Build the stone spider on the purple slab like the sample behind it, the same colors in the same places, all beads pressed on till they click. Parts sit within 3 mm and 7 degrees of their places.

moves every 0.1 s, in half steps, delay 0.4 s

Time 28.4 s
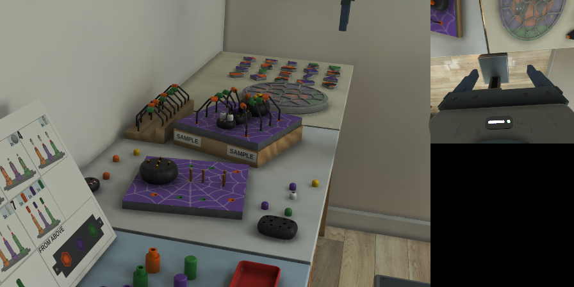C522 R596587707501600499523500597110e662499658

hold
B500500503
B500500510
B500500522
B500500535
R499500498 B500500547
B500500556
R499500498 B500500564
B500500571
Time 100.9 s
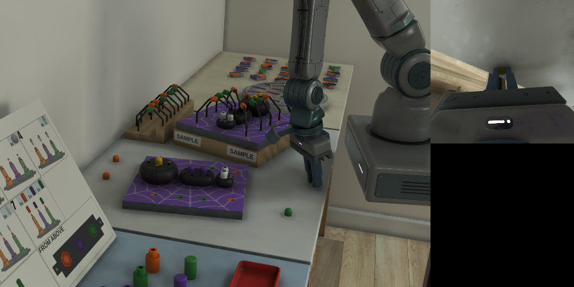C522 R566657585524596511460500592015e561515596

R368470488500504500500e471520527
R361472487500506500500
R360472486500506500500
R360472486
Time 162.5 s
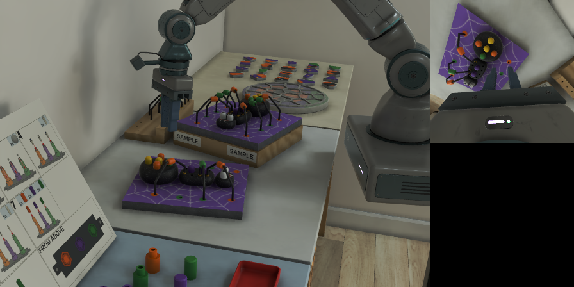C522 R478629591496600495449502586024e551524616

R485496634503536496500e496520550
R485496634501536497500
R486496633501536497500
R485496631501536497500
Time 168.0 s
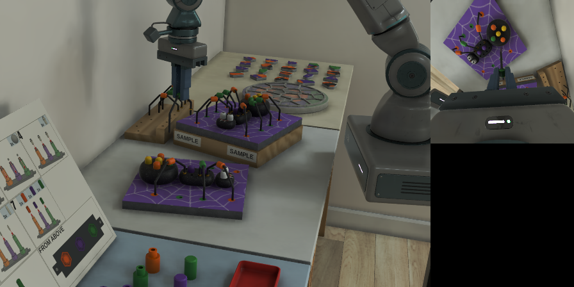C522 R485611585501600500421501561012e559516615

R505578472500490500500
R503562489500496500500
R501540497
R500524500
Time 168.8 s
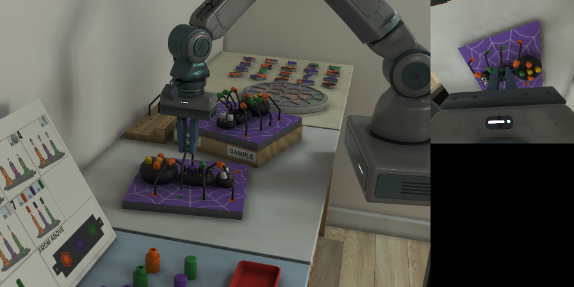C522 R491632559502600500405502530012e548526605

hold
hold
R498504501
R498510501
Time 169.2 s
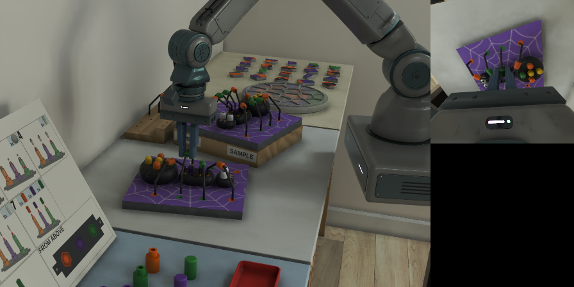C522 R491634559502600500405502530012e547527605

R500512500
R502510499
R500510500
R500512500
R500518500
R500520500
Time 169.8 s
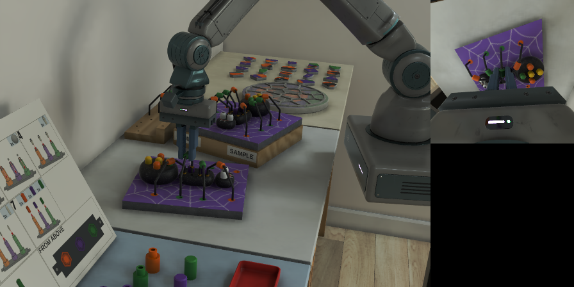C522 R491635559502600500405502530012e547528605

R500516500
hold
hold
R500502500500500500510
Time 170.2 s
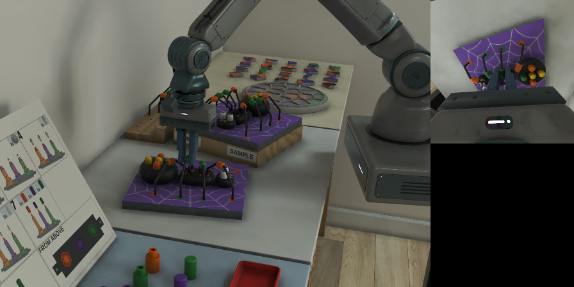C522 R491638559502600500405502530012e546529604

R500502500500500500507
hold
hold
hold
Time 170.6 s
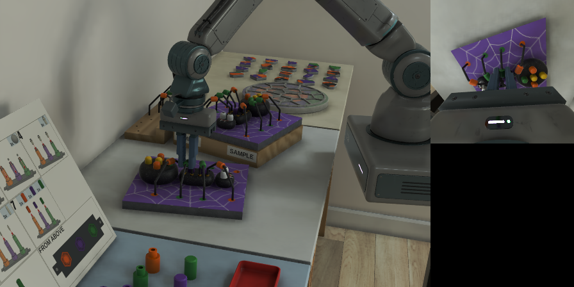C522 R491640559502600500405502530012e545530604

hold
R500484500
R499468503
R496452523500508500500
R491452550500518500500
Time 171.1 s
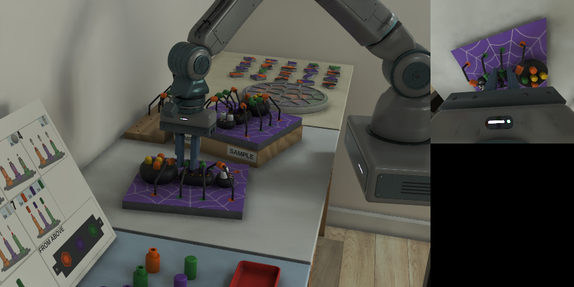C522 R491640559502600500405502530019e545530604

R483462589498532501500
R480480618498542501505
R478492638496548502500
R475496641496550502500
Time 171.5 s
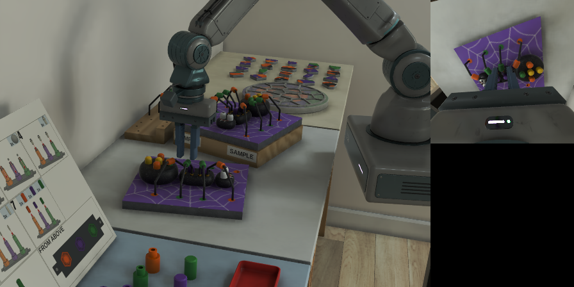C522 R490634561502600500406502533019e547527605

R474496644498550501500
R473496642498550501500
R473494642499550503500e510504556
R476494643499552503500
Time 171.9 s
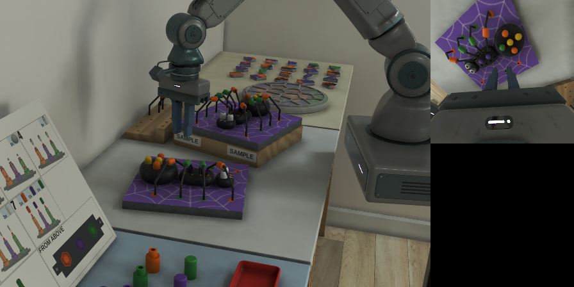C522 R486630585500600498419501559019e552522615

R476494643499550503500
R475496641499550503500
R473496642500550504500
R473496642500552504500
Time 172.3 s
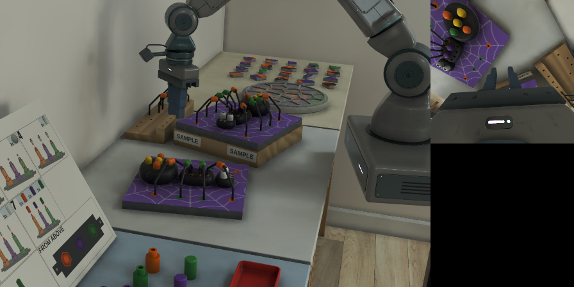C522 R480629613498600497444501583024e555522626

R476496643501550502500
R475496641501550502500
R476496634502548504500
R478500622502542504500
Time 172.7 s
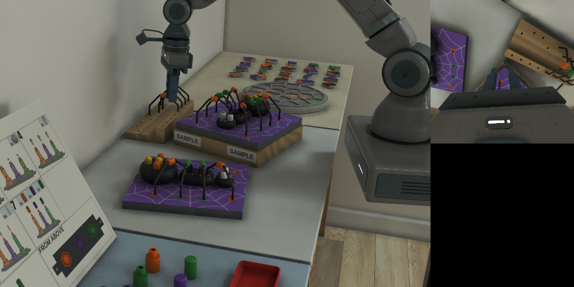C522 R475628641495600498476501597024e555525635

R483510594502532504500
R488522566501524502500
R493524533
R498522513
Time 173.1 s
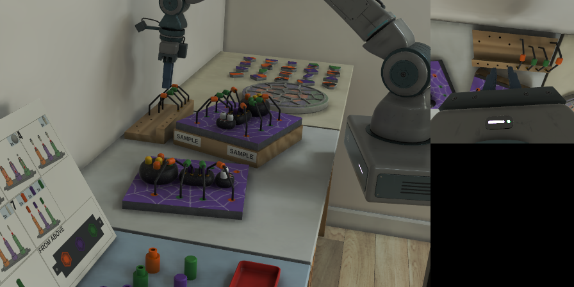C522 R470627669493600500510501599024e552532644

R500514500
R502508499
R500502500
R500502500
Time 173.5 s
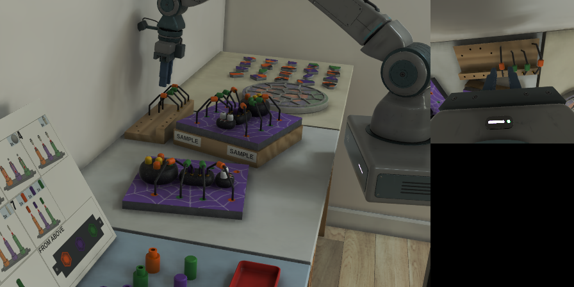C522 R468631681493600501524500597024e549540649

hold
hold
hold
R499512498
R498524496
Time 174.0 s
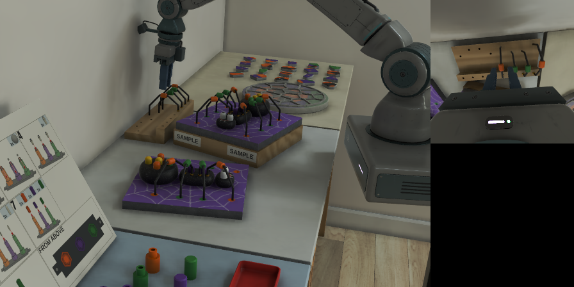C522 R468633681492600502524500597024e548541649

R498534496
R497532499
R500524500
R500514500
hold
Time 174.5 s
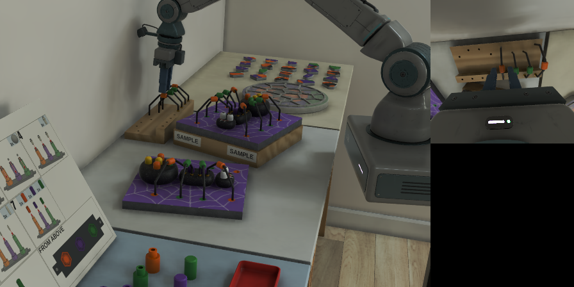C522 R468636680492600502524500597024e548542649

hold
R500500500498500501476
hold
hold
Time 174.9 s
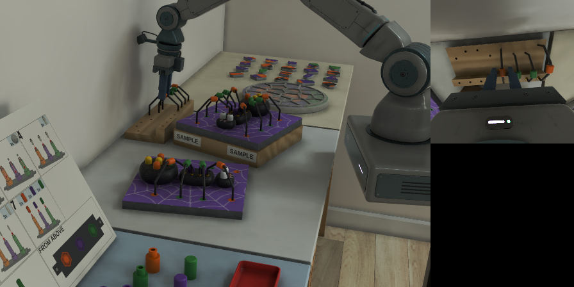C522 R468640680492600502524500597024e546544650

hold
hold
hold
R500492500
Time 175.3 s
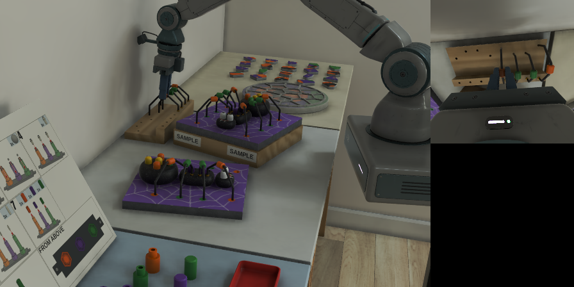C522 R468640680492600501524501597012e547544650

R500482500
R500468500
R502458499
R504440491500506500500
R509428479500514500500
R521426452500530500500e530438463
R532434425500546500500
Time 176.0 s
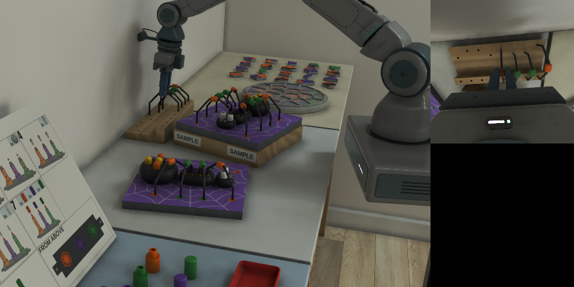C522 R468637680492600501524501597012e547543650

R541450404500560500500
R545464395499566498500
R546476393499568498500
R547478394500568500500
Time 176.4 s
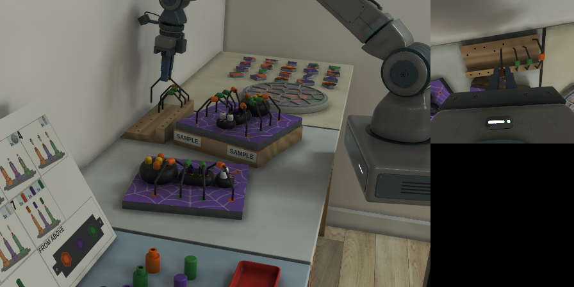C522 R470624676492600502533501594012e551534645

R547478394500570500500
R548478392498570501500
R548478392498570501500
R548478392500568500500
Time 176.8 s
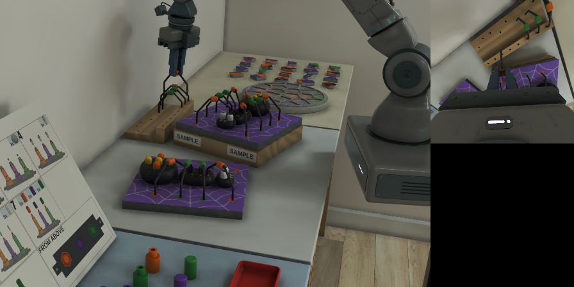C522 R478616656494600505570500571012e558520630

R548478392499570498500
R546478393499570498500
R548480392500570500500
R547486390500570500500
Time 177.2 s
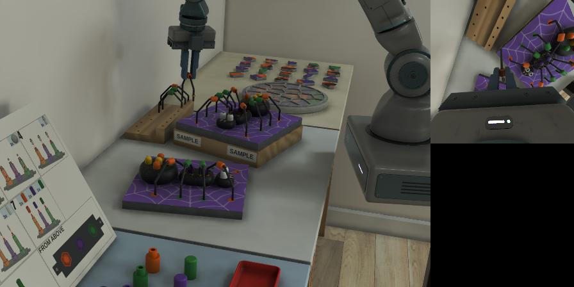C522 R488612635496600508595501531012e566511615

R547498390500570500500
R546512393500568500500
R544536398500566500500
R540558407500560500500
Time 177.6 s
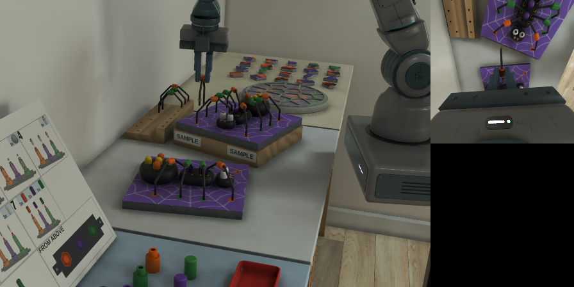C522 R497607613501600509599501484012e574506604

R530582429499546498500
R520592453498530501500e461524474
R510586476498516501500
R504568491498508501500
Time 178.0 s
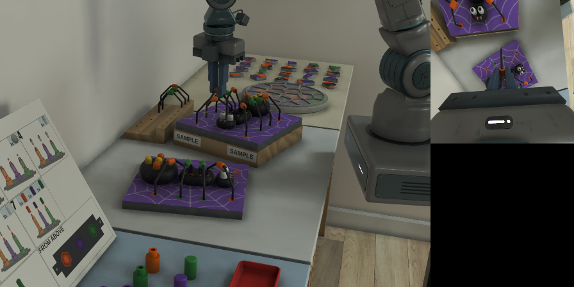C522 R507609592505599509581501441012e579505596

R501546497
R500528500500500500500
R500512500
R500506500
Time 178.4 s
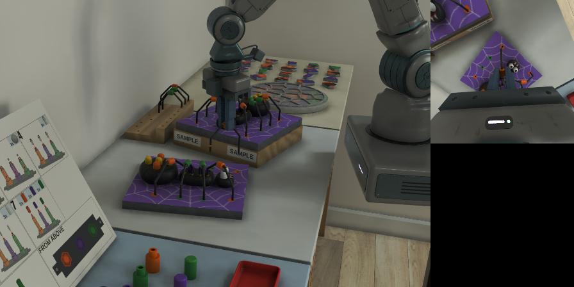C522 R512626581507599507564501424012e572509590

R500504500
hold
hold
hold
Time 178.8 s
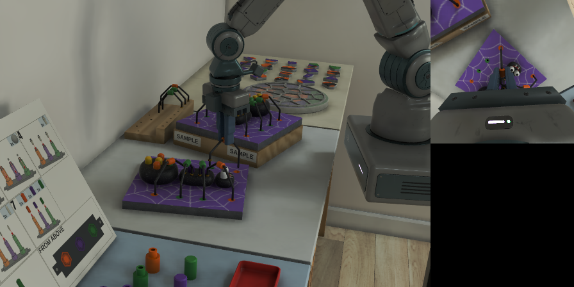C522 R512633581507599507564501423012e568512588

R501504502
R501508502
R501512502
R498510501
R498512501
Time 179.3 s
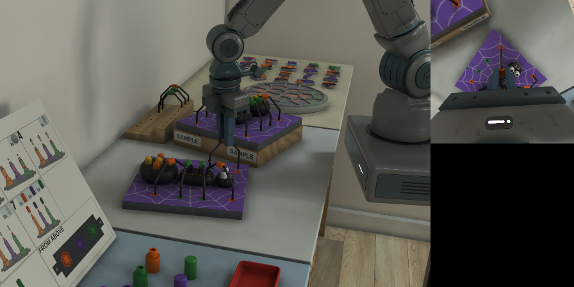C522 R512634581507599507564501423012e568512588

R500512500
R500518500
R500520500
R500516500
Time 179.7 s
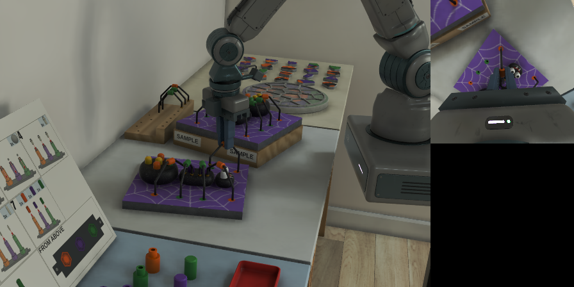C522 R512636581507599507564501423012e567513588

hold
hold
R500502500500500500510
R500502500500500500507
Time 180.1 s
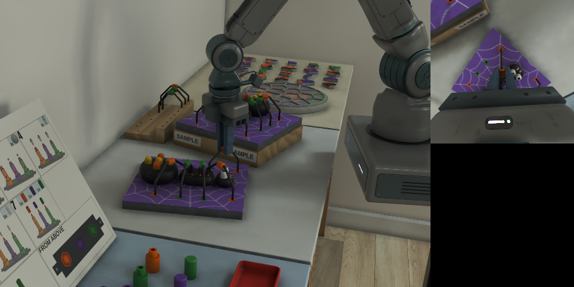C522 R512640581507599507564501423012e565514587

hold
hold
hold
hold
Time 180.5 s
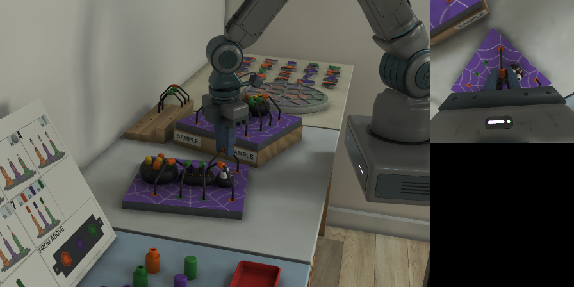C522 R512640581507599507564501423022e564515587

R502484499
R501466502
R498442508500494500500
R492428523500488500500
R480428552498470501500
R471438584498452501505
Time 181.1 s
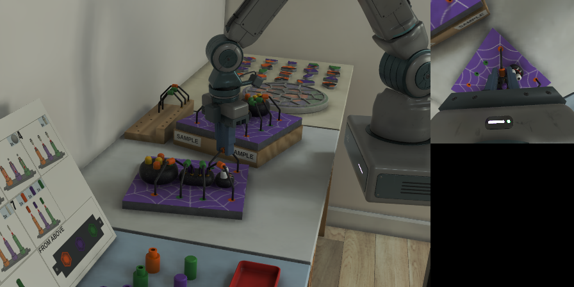C522 R512638581507599507564501423019e565514587

R461462608498438501500
R457482617498432501500
R456496620498430501500
R454500621496430500500
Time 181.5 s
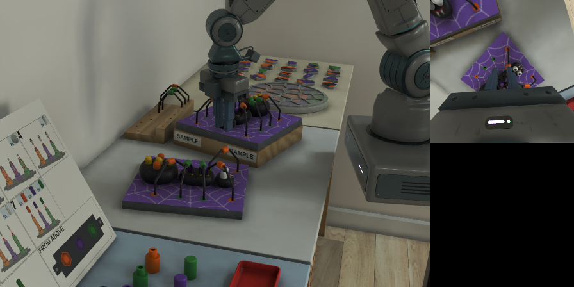C522 R509625588506600507574501433019e571509591

R456502620497428499500e473516572
R456502620497428499500
R459500621497428499500
R459500621497430499500
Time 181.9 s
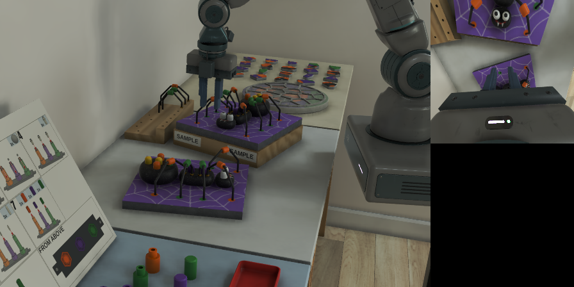C522 R501621611502600507596500473024e570509603

R458500619497428499500
R456502620497428499500
R456502620497428499500
R458502619499430498500
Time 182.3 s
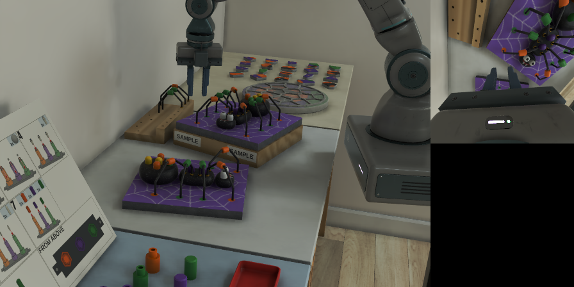C522 R492622635500600504598499521024e565513617

R458500619499430498500
R460502618499430498500
R460510611499434498500
R466522596499442498500
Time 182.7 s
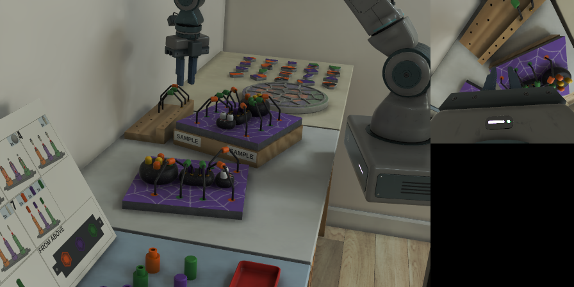C522 R483622658499600501576500565024e559521633

R475536566500460500500
R487546539500476500500
R494540515
R498528505
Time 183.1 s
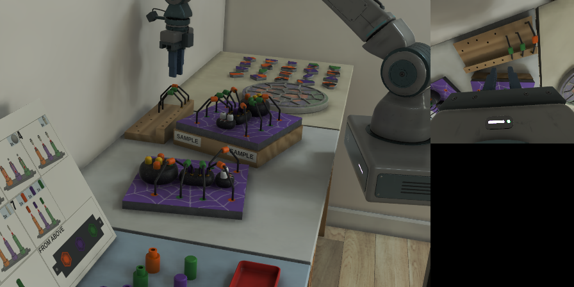C522 R475623681500600499539501592024e553534648

R498514501
R500506500
hold
hold
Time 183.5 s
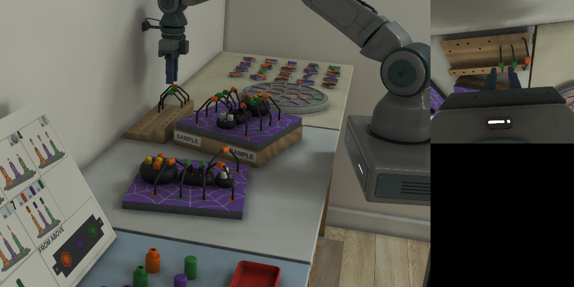C522 R472631688501600499524501597024e549545655

R500500500
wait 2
R499512498
R498524496
R498534496
R499534498503500501500
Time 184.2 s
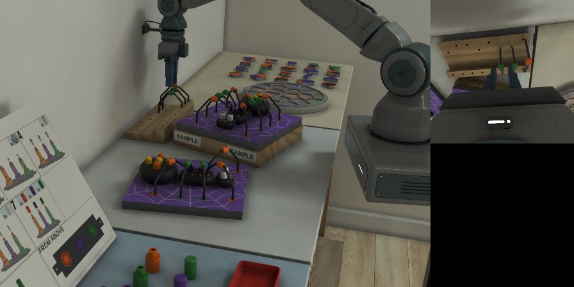C522 R472632688501600499525501597024e548546655

R501526497
R501514497
R500504500
hold
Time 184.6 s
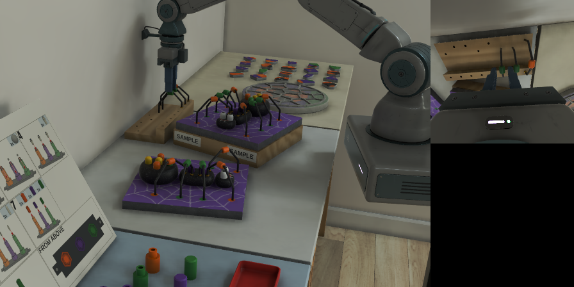C522 R472637688501600499525501597024e547548655

R500500500500500500476
hold
hold
hold
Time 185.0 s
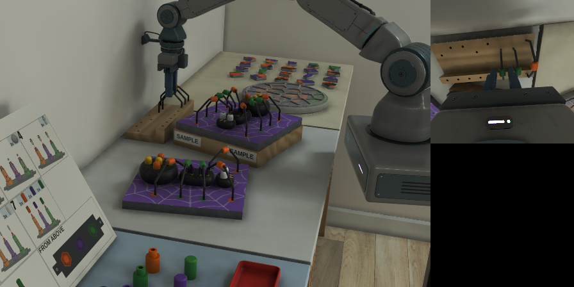C522 R472640688500600500525500597024e547549655

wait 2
R500492500
R500482500e507494505
R500468500
R502458499
R502440495500502500500
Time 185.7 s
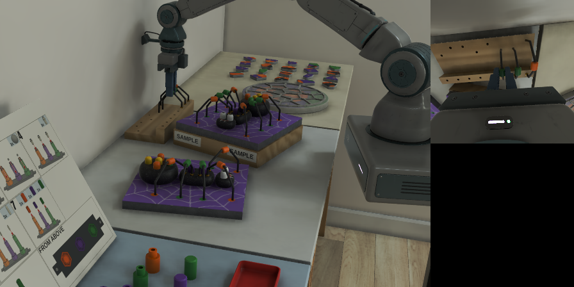C522 R472640688500600500525500597012e547549655

R505424484500508500500
R513414454500522500500
R525418420500536500500
R530442388500550500500
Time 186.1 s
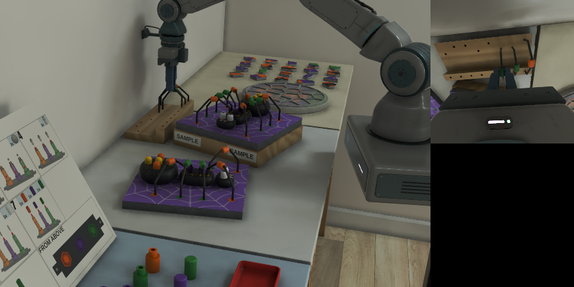C522 R472635688500600500525500597012e548546655

R535468373499558498500
R538494365499562498500
R538506365499562498500
R539512362500562500500
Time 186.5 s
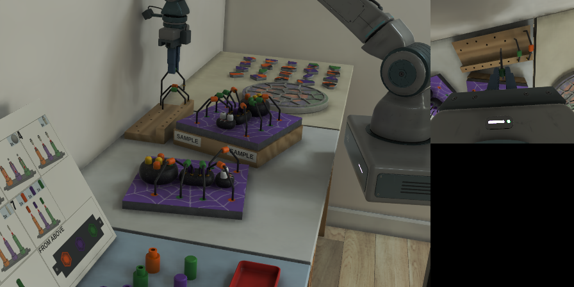C522 R474619680500600500538500593012e553534648

R537514363500562500500
R538514365500562500500
R538514365498564501500e522474436
R538514365498564501500e521478438
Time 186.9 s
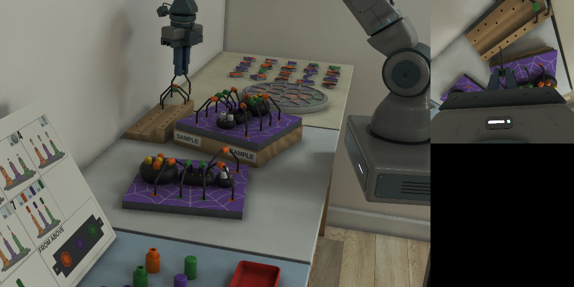C522 R482616654501600501572499570012e559520633

R538514365500562500500
R537514363500562500500
R538516365499562498500
R533522377500558500500
